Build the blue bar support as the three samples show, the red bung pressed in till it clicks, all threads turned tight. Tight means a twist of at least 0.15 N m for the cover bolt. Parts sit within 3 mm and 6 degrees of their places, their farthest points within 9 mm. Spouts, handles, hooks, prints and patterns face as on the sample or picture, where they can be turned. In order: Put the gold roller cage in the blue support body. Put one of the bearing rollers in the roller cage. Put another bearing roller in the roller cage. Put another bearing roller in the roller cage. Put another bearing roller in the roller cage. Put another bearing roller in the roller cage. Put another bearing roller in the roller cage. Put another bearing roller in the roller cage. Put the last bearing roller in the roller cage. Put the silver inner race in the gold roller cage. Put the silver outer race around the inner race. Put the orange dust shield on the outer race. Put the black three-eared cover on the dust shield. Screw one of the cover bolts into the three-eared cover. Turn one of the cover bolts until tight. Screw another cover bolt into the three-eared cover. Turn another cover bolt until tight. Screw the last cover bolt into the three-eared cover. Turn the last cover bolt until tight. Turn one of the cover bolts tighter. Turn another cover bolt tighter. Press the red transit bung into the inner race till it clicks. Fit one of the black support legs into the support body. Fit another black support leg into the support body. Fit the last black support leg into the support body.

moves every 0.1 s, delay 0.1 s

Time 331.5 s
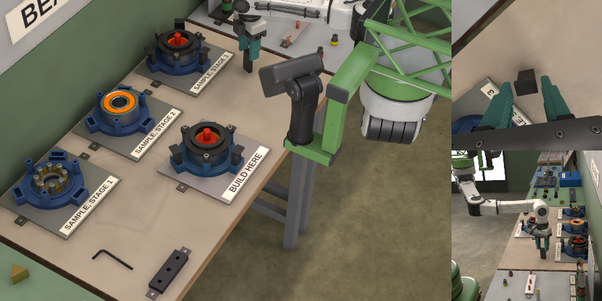C547 R517829649500600500554500416042e588765601

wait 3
R500499500500500500494
hold
hold
R500494500
R500487500500499500500e501491501
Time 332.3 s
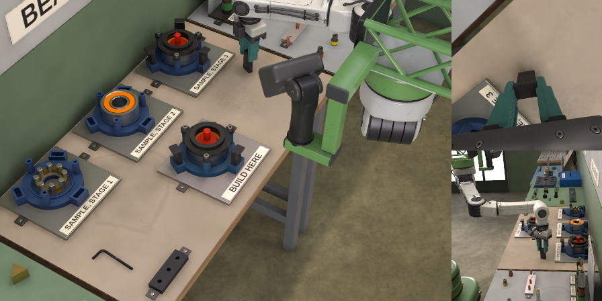C547 R517831649500600500554500416030e588766601

R501475500500496500500e502483502
R501464499500493500500e503479502
R499453498500490501500e503475502
R497448494500487500500e502472501
R493451483500486500500
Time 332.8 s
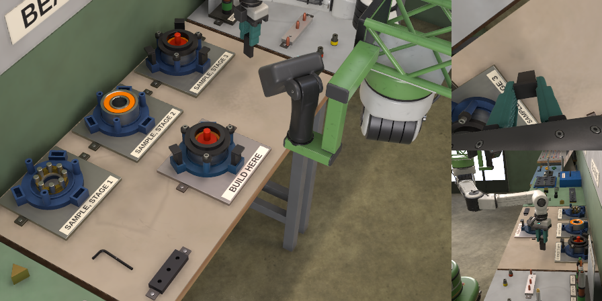C547 R517816649500600500562500421030e589758602

R487459470500486500500
R483472460500486500500e500485500
R480483453500485500500e498489500
R478493450500485500500e496496500
R478500448499486500500e493499500
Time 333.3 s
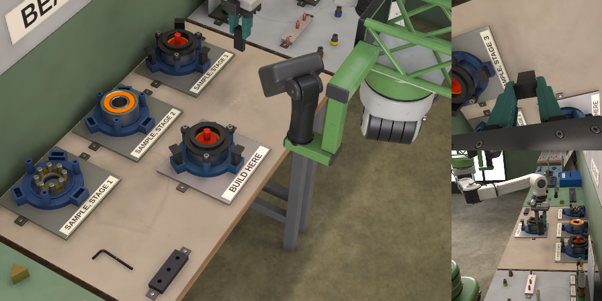C547 R508797630500600501582501443030e590748602

R478507449499486500500
R479510450499486500500
R479514451500486500500
R479518451500486500500e480509501
R480523454500486500500e479509501
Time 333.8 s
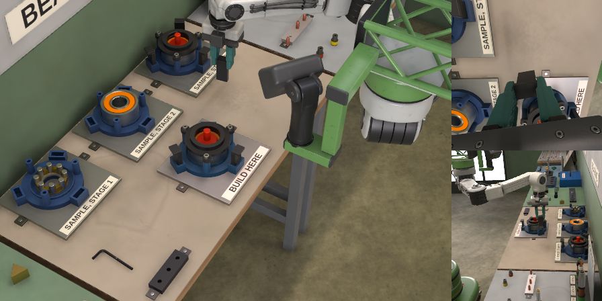C547 R498801606500600500593500463030e584750602

R482526457499486500500
R485529465499486500500
R489526475500486500500
R495522485500488500500
R498514494500491500500
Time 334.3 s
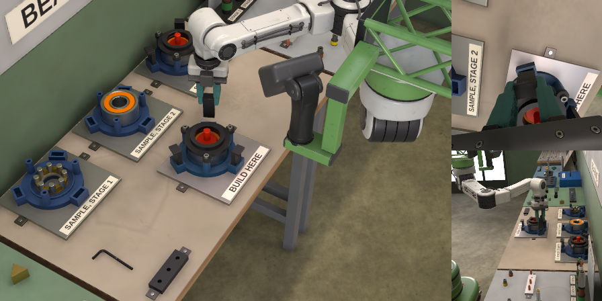C547 R489817585500600500600500491030e573758602

R499506499500495500500
R500501500500498500500
hold
hold
R500500500
R500502499
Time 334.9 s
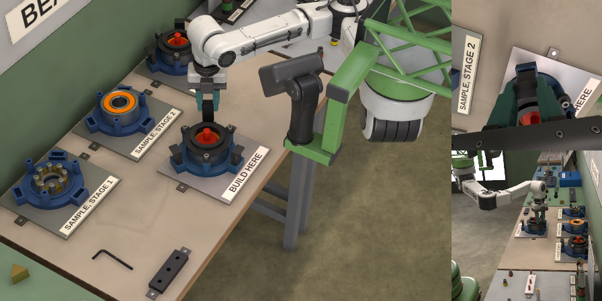C547 R488820584500600500600500498030e573760601

R500504499500499500500
R500504499
R500504499
R500505499
R500505500
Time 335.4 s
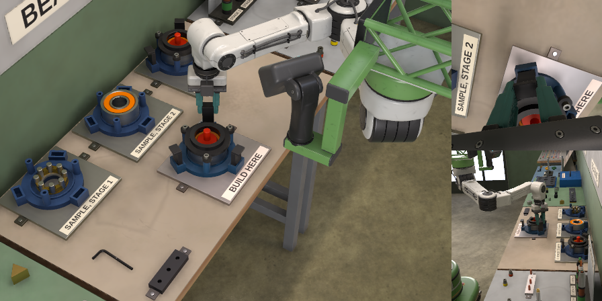C547 R488822584500600500600500498030e572762601

R500505500
R500505500
R500505500
R500505500
R500505500
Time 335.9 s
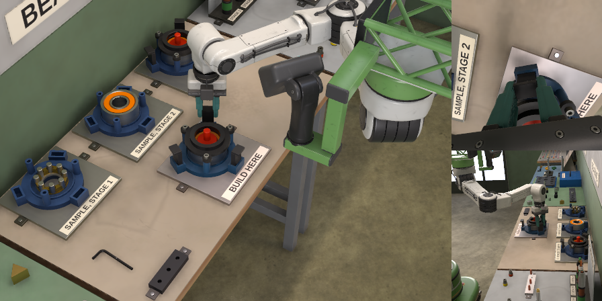C547 R488825584500600500600500498030e572764601

R501505500e500500500
hold
R500500500
hold
hold
R500500499500500500510
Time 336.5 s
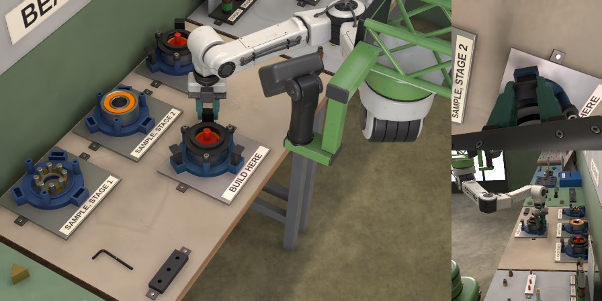C547 R488827584500600500600500498030e572764601

R500500499500500500507
hold
hold
hold
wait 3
R501495500
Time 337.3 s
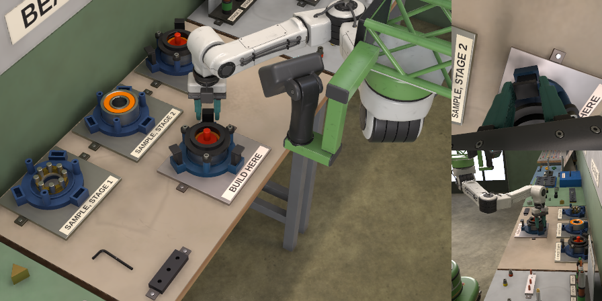C547 R488827584500600500600500498037e572764601

R501489500
R501480500
R502471499
R508463494
R515458488500500500540
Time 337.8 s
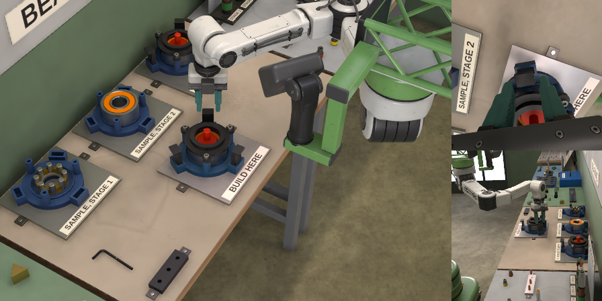C547 R489817583500600500600500498037e573760602

R520457485500500500540e514473503
R522460483500500500540
R520466484500500500540
R518474486499500499540
R513485490499500499540
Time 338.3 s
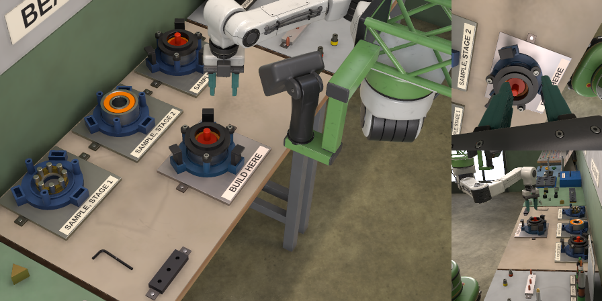C547 R499797575500600501600500498048e580748602

R508495493500500500540
R503500497500500500533
hold
hold
hold
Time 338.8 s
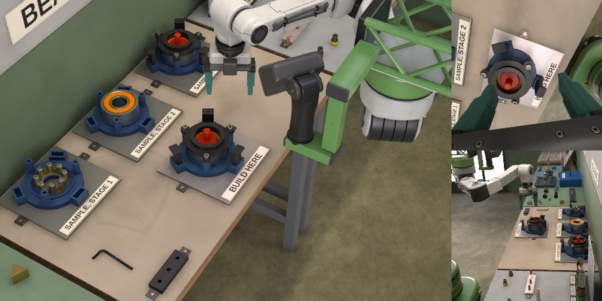C547 R502795573500600500600500498093e582746602

R501500500
hold
hold
hold
hold
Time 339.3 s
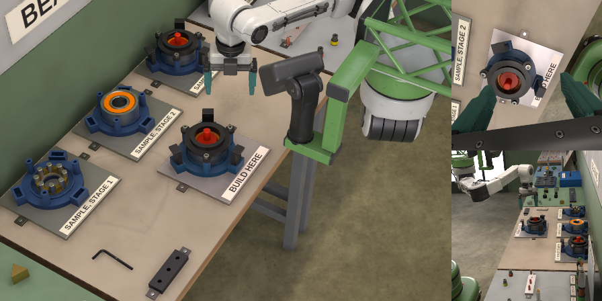C547 R502795573500600500600500498094e582746602

hold
hold
hold
hold
hold
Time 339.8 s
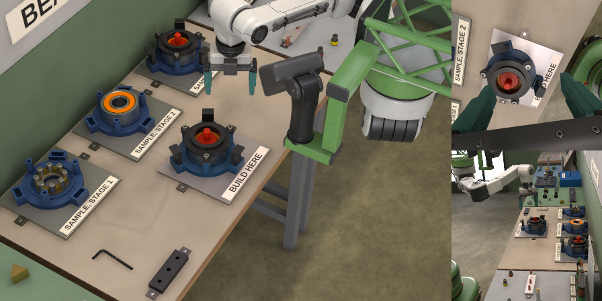C547 R502795573500600500600500498094e582746602

done
